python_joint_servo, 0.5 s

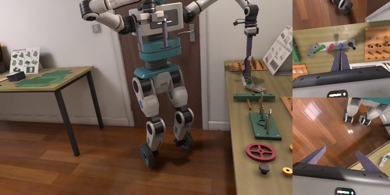R joints 121 50 -98 113 -66 97 -117, 388 -209 1076, 0 0 -100, 0 100 0, 128. L joints -32 123 8 102 115 -59 67, 412 441 910, -1 0 -100, -77 64 0, 4. Torso joints 359. Base. Camera 1388 -688 1264, -86 34 -39, 42 90 -13
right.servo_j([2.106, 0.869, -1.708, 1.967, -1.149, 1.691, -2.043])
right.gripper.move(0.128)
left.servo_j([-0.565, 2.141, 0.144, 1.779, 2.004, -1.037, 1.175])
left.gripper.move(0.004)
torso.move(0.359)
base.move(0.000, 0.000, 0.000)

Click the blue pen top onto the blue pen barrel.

left.servo_j([-0.583, 2.139, 0.145, 1.780, 1.995, -1.016, 1.178])
left.gripper.move(0.000)
base.move(0.000, 0.000, -0.001)
